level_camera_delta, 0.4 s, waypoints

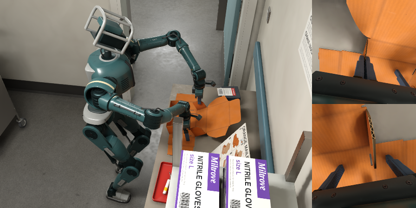R 154 1394 1281, 17 99 -1, -9 0 -100, 110. L 240 1332 1479, 6 100 -3, -18 -2 -98, 3. Base. Camera 1410, -2 67 74, 100 3 0

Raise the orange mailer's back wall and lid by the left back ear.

R499516497499502499501 L474504505495500466501 B500500500
